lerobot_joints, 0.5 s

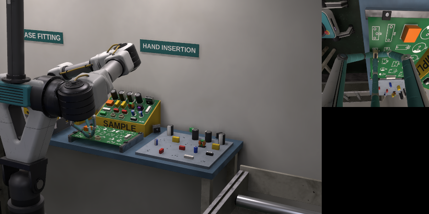R joints 106 -3 -108 95 98 -93 123, 515 87 848, 5 -37 -93, 87 -44 22, 8, tips 0 -11 198, 10 6 198, -8 4 198. Torso joints 278. Base. Camera -1131 -1103 1604, 85 43 -30, 46 -89 0
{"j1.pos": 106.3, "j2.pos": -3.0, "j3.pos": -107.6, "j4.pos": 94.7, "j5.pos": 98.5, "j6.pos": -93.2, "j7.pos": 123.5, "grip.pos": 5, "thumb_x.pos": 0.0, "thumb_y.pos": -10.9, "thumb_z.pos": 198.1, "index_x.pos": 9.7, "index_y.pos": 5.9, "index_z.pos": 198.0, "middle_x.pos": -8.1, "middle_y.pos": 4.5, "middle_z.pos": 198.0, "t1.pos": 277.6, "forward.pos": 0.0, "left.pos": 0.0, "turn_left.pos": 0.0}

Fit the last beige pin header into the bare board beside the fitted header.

{"j1.pos": 105.6, "j2.pos": -3.3, "j3.pos": -108.1, "j4.pos": 94.2, "j5.pos": 98.0, "j6.pos": -92.8, "j7.pos": 123.3, "grip.pos": 2, "thumb_x.pos": 1.0, "thumb_y.pos": 4.1, "thumb_z.pos": 192.1, "index_x.pos": -8.3, "index_y.pos": -9.7, "index_z.pos": 188.5, "middle_x.pos": 6.9, "middle_y.pos": -4.5, "middle_z.pos": 191.0, "t1.pos": 277.1, "forward.pos": -0.1, "left.pos": -0.1, "turn_left.pos": 0.0}
